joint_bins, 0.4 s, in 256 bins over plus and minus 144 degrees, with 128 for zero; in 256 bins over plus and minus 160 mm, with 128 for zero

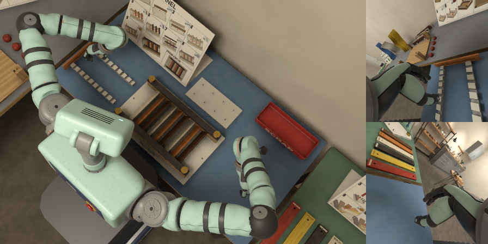R joints 116 82 -126 118 -116 116 -38, 350 -384 981, -1 1 -100, -69 -73 0, 38, tips 13 14 105, 20 65 105, 5 64 105. L joints 88 86 -90 119 150 -138 -124, 350 384 980, -1 -1 -100, 69 -73 0, 38, tips 13 -14 104, 20 -65 105, 5 -65 105. Torso joints 256. Base. Camera 6 -306 2305, 27 18 -95, 67 -74 5

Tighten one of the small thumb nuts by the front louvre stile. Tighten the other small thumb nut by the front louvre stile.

128 129 127 126 127 129 125 119 128 128 128 128 128 128 128 128 128 127 129 129 127 127 128 125 121 128 128 128 128 128 128 128 128 128 128 128 128 128
